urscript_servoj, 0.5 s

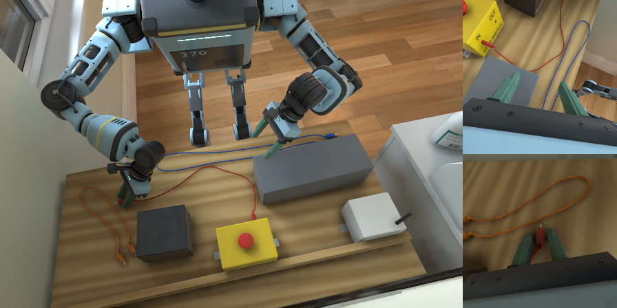R joints 112 38 -101 97 -135 101 125, 584 -316 16, 32 -62 -72, -89 -46 1, 29. L joints 82 38 -33 113 -99 92 -15, 514 143 155, 19 -57 -80, -95 -31 0, 72. Torso joints 363. Base. Camera 964 61 869, -51 -1 -86, 8 99 -6
servoj([1.9528, 0.6564, -1.7579, 1.6955, -2.3548, 1.7679, 2.1751]) # right
rq_move(189) # right
servoj([1.4325, 0.6663, -0.5822, 1.9706, -1.7288, 1.6021, -0.2644]) # left
rq_move(88) # left
set_torso([0.363])
set_base([0.000, 0.000, 0.0000])

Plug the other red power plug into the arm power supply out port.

servoj([1.9522, 0.6575, -1.7574, 1.6987, -2.3545, 1.7693, 2.1764]) # right
rq_move(255) # right
set_base([0.000, 0.000, -0.0001])
